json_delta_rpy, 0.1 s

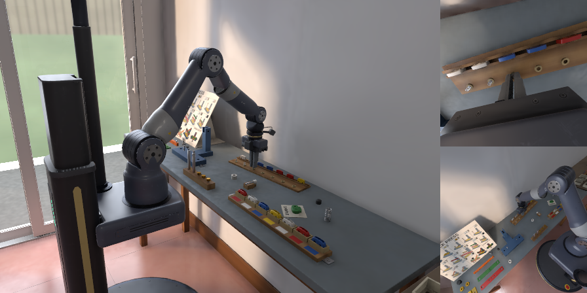R 568 58 32, 1 0 -100, 13 -99 0, 6. Base. Camera -295 -988 570, 52 79 -32, 84 -54 2

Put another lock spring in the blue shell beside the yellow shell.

{"arm": {"position": {"x": -0.1, "y": -0.1, "z": 2.0}}}
